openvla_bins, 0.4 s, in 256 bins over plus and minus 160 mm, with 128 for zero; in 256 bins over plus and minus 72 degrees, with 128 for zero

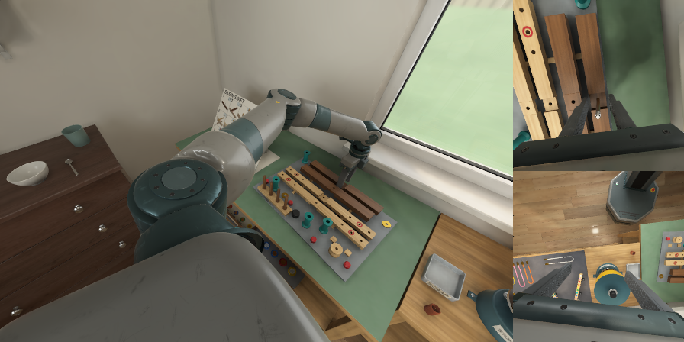R 627 272 145, 0 70 71, -47 -63 62, 128. L 392 48 850, 1 70 71, 80 -43 42, 49. Base. Head 62 45. Camera 688, 0 -70 -71

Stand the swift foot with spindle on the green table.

128 128 128 128 128 128 255 127 136 136 128 129 129 97 128 128 128 128 128
